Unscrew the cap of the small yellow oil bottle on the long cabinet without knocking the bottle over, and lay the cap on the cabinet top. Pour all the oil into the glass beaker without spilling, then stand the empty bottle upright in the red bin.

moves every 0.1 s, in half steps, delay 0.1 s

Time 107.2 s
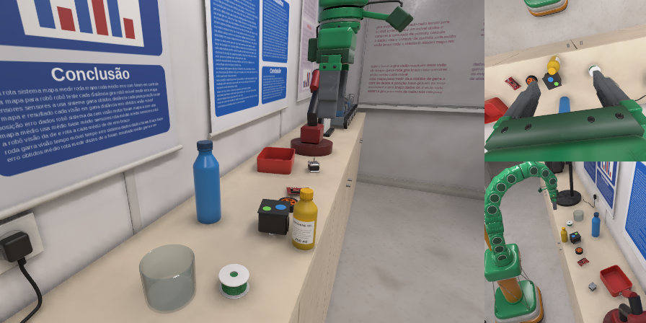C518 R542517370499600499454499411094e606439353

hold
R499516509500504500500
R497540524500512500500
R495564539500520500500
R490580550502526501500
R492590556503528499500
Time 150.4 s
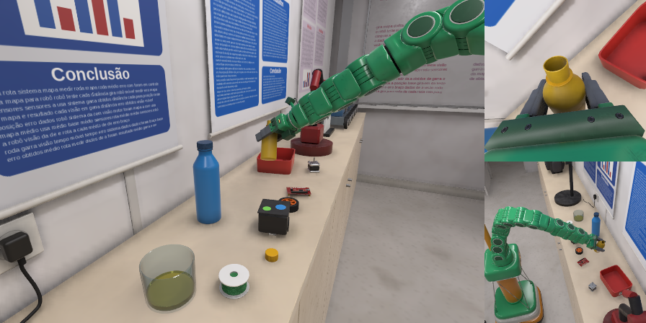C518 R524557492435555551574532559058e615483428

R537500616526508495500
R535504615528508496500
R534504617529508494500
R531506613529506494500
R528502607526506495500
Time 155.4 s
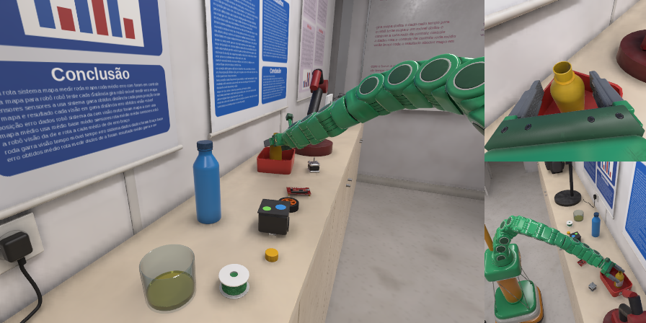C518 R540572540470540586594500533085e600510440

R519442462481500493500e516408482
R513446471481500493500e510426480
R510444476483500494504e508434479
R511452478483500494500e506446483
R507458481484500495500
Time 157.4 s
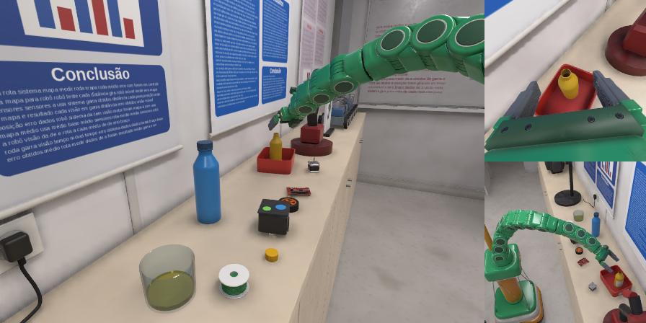C518 R544554530473558577594500533094e604487434

hold
hold
hold
hold
hold
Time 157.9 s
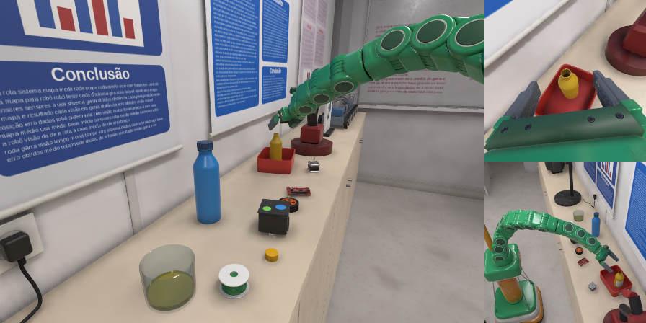C518 R544554530473558577594500533094e604487434

done
